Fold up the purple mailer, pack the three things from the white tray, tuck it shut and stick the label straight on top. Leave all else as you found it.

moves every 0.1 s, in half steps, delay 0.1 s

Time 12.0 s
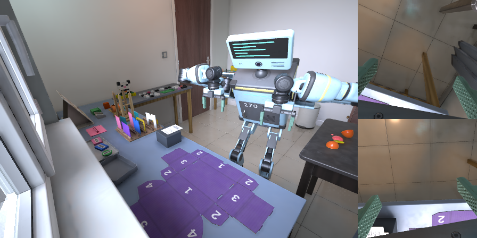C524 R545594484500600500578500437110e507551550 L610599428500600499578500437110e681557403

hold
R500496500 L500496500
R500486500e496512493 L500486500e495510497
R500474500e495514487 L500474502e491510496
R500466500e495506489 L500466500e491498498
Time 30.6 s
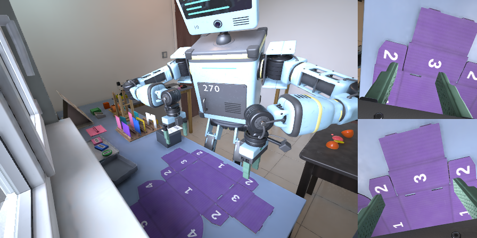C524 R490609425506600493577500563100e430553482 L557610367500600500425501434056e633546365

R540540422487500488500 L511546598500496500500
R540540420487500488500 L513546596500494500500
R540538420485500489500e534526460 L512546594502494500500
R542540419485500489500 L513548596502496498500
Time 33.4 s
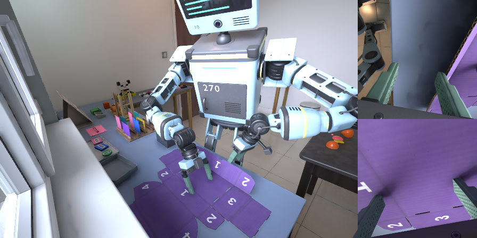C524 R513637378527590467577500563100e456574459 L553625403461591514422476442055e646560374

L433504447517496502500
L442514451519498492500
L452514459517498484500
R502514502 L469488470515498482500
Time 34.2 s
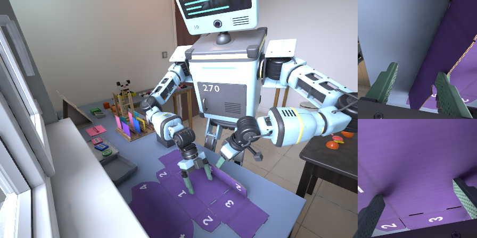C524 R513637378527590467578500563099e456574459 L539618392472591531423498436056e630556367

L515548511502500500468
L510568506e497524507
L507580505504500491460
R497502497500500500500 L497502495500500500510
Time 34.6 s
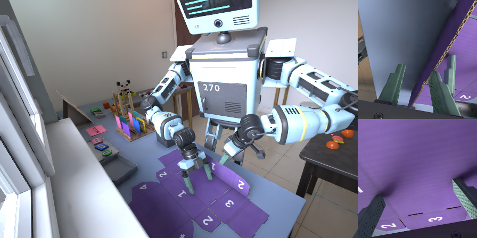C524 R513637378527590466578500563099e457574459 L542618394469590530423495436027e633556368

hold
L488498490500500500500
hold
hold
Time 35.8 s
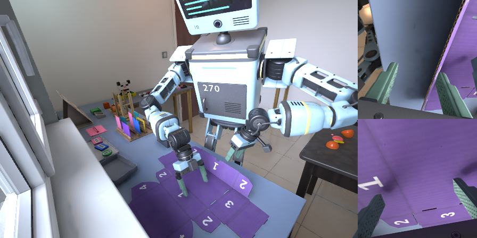C524 R507636374525591467580500561100e456572458 L551619399465592515417478448056e642554371

R500524500 L493542495
L480514484500498502500
L456496469504492509500
L440492458507490515500e476500491
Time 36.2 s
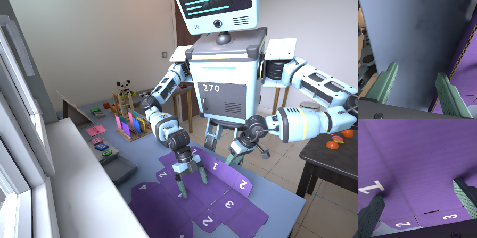C524 R507637374526590466580500561100e456573459 L549626397464592515418476447055e642558372

L437498454514492507500e458498487
L439506454520496496500
L446518457520498488500
L455510465515500484500
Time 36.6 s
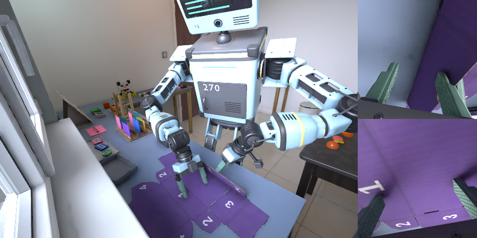C524 R507637374526590466580500560100e457573459 L536626389461589523421481441055e633558369

L470468476511500485500
L483434487510500488500
L507440505508500488500
L526464517508500488500
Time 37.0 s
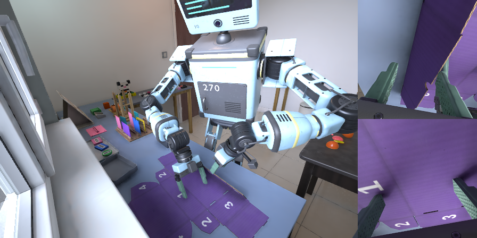C524 R506637374526590465580500560100e457573459 L532619385471590532420495440056e623557366

L521484512
L507494503
hold
hold
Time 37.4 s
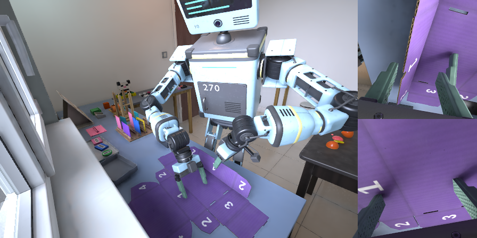C524 R506637374526590465580500560100e457573459 L535615388475591534420500440056e625554366

L500502498
hold
L499502496
L499502496
L499502496
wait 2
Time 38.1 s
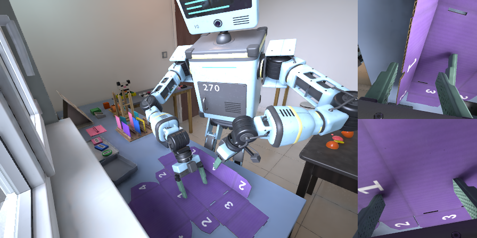C524 R506637374526590465580500560100e457573459 L535615387475591534420500440056e625554366

L502534502
L505562503500500500468e497522507
L502564500
L494544493500500500460
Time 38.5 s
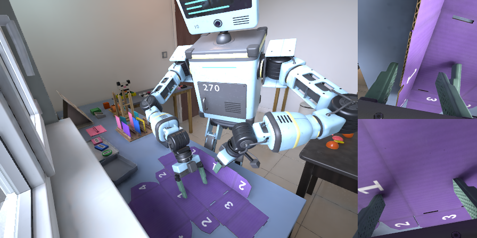C524 R506637374526590465580500560100e457573459 L536624388475591534420500440049e624557367

L490526492500500500460
L490514490500500500472
L492508492
hold
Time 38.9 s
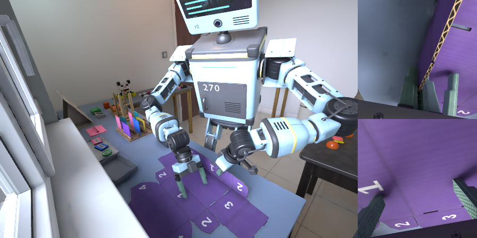C524 R506637374526590465580500560100e457573459 L534628386474591534420500440003e622560367

L500510498
L500516498
hold
hold
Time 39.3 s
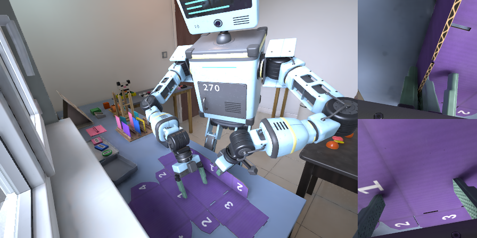C524 R506637374526590465580500560100e457573459 L534628386475591534420500440002e622560367

R497490523506508499460 L500512498
R492460547509516494460 L500506500
R488446566507520492460 L501506506500498500500
R487458583507520492460e445490559 L503506514500496500500
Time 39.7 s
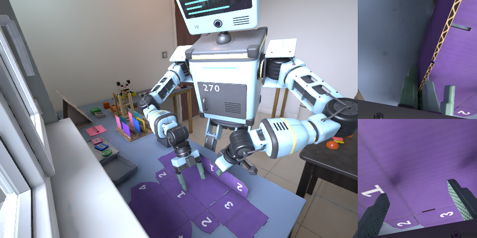C524 R505632380525591467584496554078e453573462 L534628386475591534420500440002e621560367

R490470594507520492460e447494567 L505506521500496500500
R488472597507520492460 L505506523
R489474599508520490460 L505506523502498498500
R488474597508520490473 L507506523502498498500
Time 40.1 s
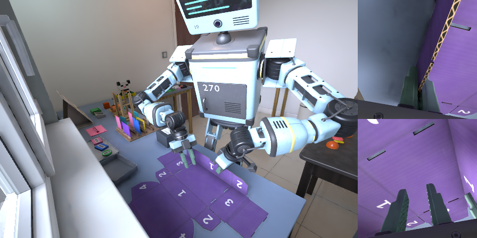C524 R503625399525591466591490540020e442571476 L534628390473591533421499438002e623560368

R490476596507520492500 L507506523
R494476595507520492500 L507506523
R506484595507520492500 L503510516502500500500
R519494596508520492500 L504516509
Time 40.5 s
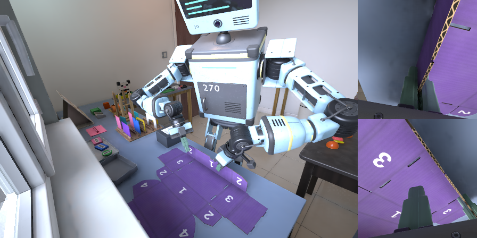C524 R501619420525591466595483525000e435571492 L535628393473591532422499437002e624561368

R527506594508520490500e494508559 L503516505
R530520583506520490500e502514555
R529550557507520492500
R519570522508520492500
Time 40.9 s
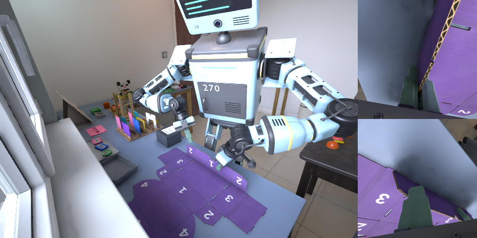C524 R507622439526591466597476509000e433572505 L535628394472591532422498437002e624561368

R488554484510524492500
R456520456510528492500
R439506437511530494500
R446508430511530494500
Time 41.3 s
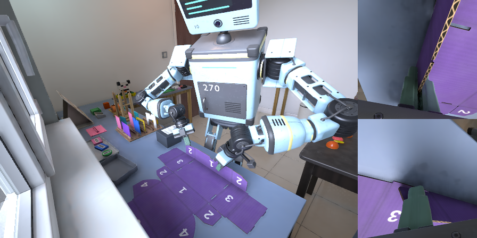C524 R503630435525591468595470489000e436577508 L535628394473591532422498437002e624561368

R480506427511530494500e512510444
R519500426511530494500e529522426
R543496427511530494500e543530417
R553492435510530492500
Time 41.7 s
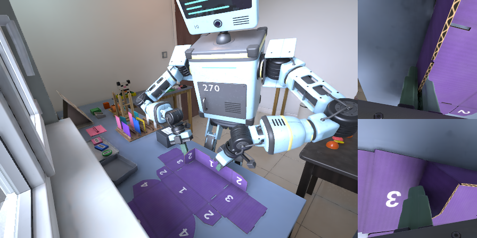C524 R501632419523593471588468466000e439579497 L535628394473591532422498437002e624561368

R560496466510530492500
R561498499511528494500
R546502513507518496500
R524500509
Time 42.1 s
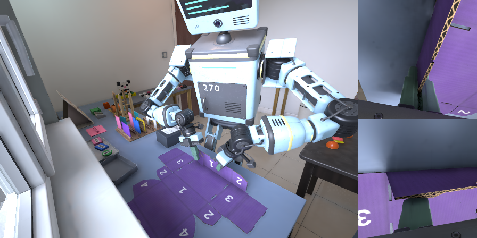C524 R513631414521594474577468446000e449585485 L535628394473591532422498438003e624561368

R516500507
R506494501
R483466489504504501500
R456434479511510506540
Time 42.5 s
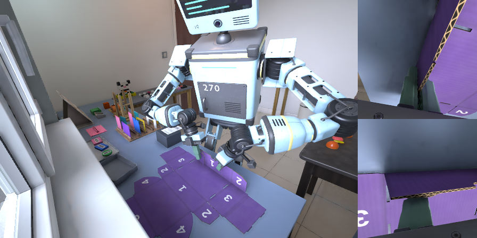C524 R514630415521594474576468444000e450586484 L535628394473591533421499439003e624561368

R428432479516514509540
R409452487516516509540e465454489 L500516502502496498500
R396480502514516507539e458460515
R392502513514516507500
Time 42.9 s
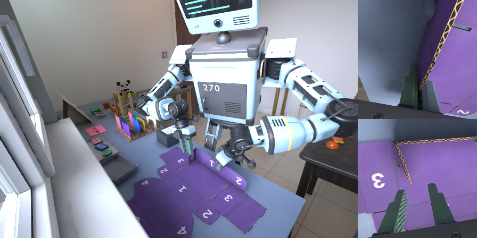C524 R499617411513598482571478433039e445579479 L535628394473590533421499439002e624561368

R394520519516516509500
R399532518514516509500
R406548518514516509500
R411560522514516509500
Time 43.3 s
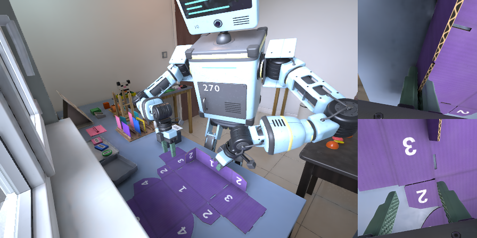C524 R476622416505600492563490423056e438574487 L535628394473590533421499438002e624561368

R414566521514516507500
R422566519514516507500
R451558511510510506500
R484548503e506506499
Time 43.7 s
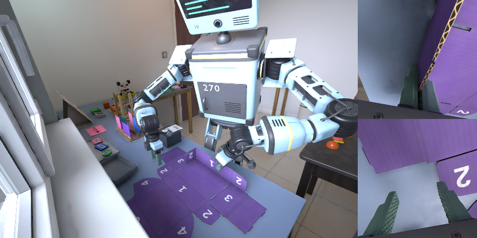C524 R459636420499600502554502416056e437574492 L535628394473590533421499438002e624561368

R500528500
hold
hold
R511512494502504500500
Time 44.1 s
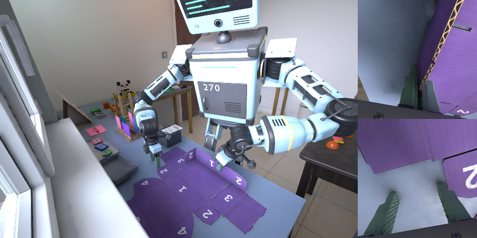C524 R459639420499600502554502416056e438575492 L535628394473590533421499438002e624561368

R522506489504504499500
R522498489510502488500
R517488492517498476500
R514480489516486472500
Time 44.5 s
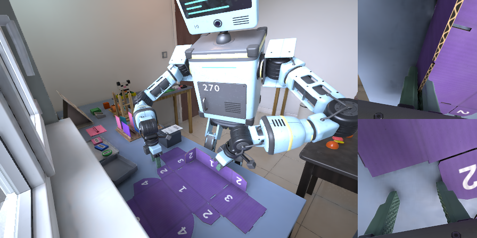C524 R460638420504600506551504414055e438575490 L535628394473590533421499438003e624561368

R513474483511474473500
R516470478502472473500
R522464471494476471500
R543466454489490468500
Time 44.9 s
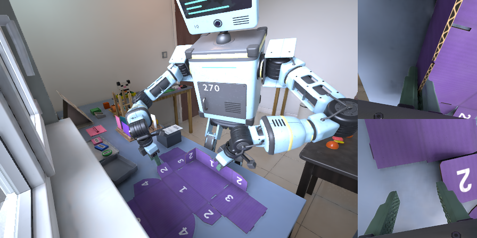C524 R460633417520597515564498423054e439573485 L535628394473591533422500438003e624561368

R562474437490504465500
R578492424500514473500 L497516503
R569508424513516485500
R553526435519508492500
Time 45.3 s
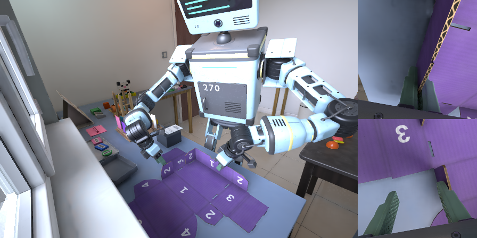C524 R473629404540591511558484420056e444574477 L536628394473591533422500437003e624561368

R536544449520498496500
R519530465518494498500
R498484490518494498500
R475440509516494497500
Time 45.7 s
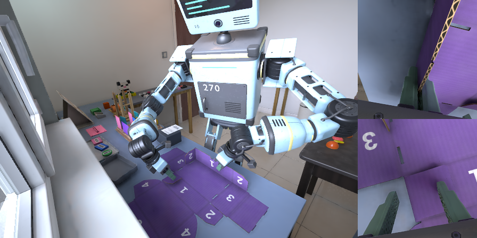C524 R480634395542587524558494419056e458573458 L536628394473591533422500437002e624561368

R468424515513496495500
R474436512511496494500
R487466507507498496500
R494490501
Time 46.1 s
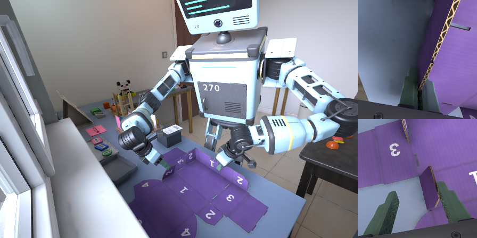C524 R474620397545583533561499420056e455567455 L536628394473591533422500437002e624561368

hold
hold
hold
hold
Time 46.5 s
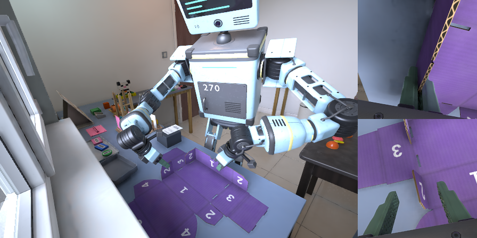C524 R474620398545583534560500420056e455566455 L536628394473591533422500437002e624561368

R498504498
R497504497
hold
hold
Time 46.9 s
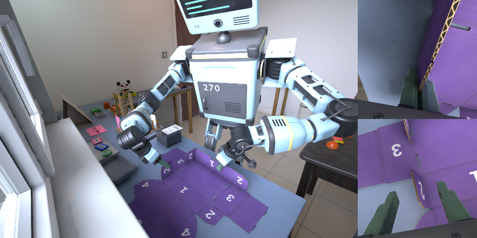C524 R474620397545583534560500420056e455566455 L536628394473591533422500437002e624561368

hold
R503520497500498500468
R507540494500496500500
R509550494502494500500
R505544495500496500500
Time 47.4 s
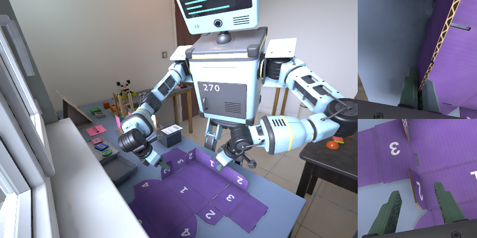C524 R475624397544583534562500421041e458567453 L536628394473591533422500437002e624561368

R503528497
R500512498
hold
R498500498500498500476
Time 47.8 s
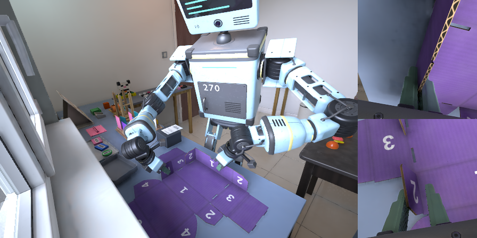C524 R476630397544583535563500422024e461568451 L536628394474591533422500437002e624561368

hold
hold
hold
hold
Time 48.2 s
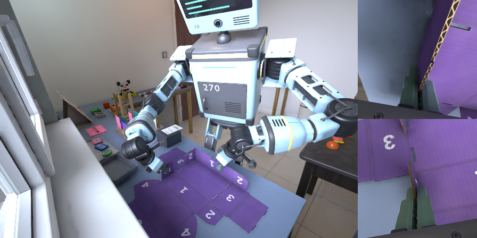C524 R476630397543583536564500423002e461568451 L536628394474591533422500437002e624561368

hold
R500502498498500502500
R502496500490500510500e472504522 L497516503500498500500
R506492499482498520500 L497516505
R509490502477496527500 L495516505500496500500
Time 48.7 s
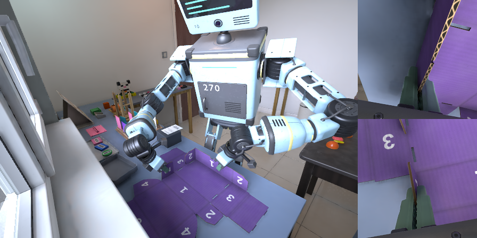C524 R476629397538587532564500423002e459568453 L535628394473591533423500436002e624561368

R511490502473496528500 L495516507498496500500
R513490503473494528500 L495516507498494500500
R513492503473494528500
R515494505473494528500 L498516509500494498500
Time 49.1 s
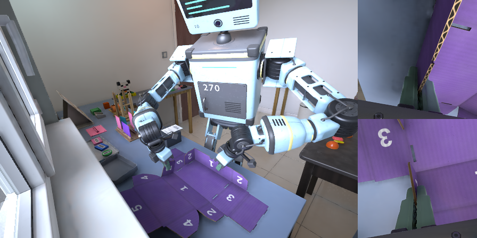C524 R478627397517597516566501425002e451570462 L535628394471590532425499434003e624561368

R515496505471494527500 L496516509500494498500
R515498505473494526500 L496516509500494498500
R515498505473494526500e485502518 L496516509500494498500
R515500505473492526500 L496516509500492498500
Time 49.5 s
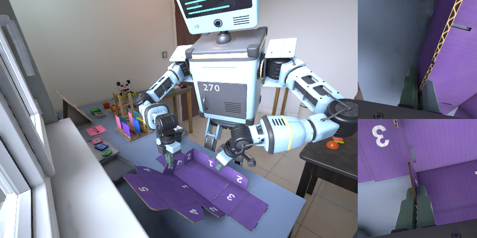C524 R480625398495600496568501427002e447571468 L535628395471590531427500432003e624561369

R516500507471492527500
R514502507473492526500 L495516507500494498500
R514504507473494524500 L495516507500492498500
R513506505473494524500 L495516507
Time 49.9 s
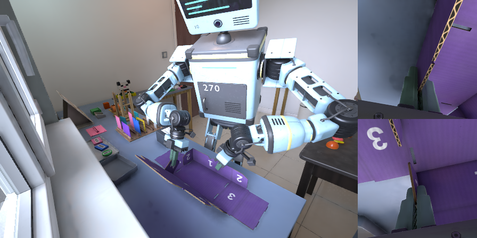C524 R483625400475593475571500430002e446573471 L534628395470590530429500430003e625562369

R514508507473494526500 L495516507498492498500e494502501
R514508507473494526500 L496516509498492498500
R514510507471492525500 L495516507500492498500
R513512505471492525500e510518506 L495516507500492498500
